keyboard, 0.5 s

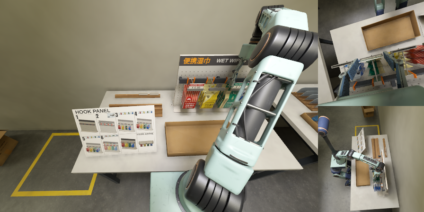R 439 374 492, 0 96 -28, -100 0 -2, 88. Base. Camera 714, 0 75 66, 100 0 0

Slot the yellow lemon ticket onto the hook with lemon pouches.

> a34 r59 w1 i8 q11 j2
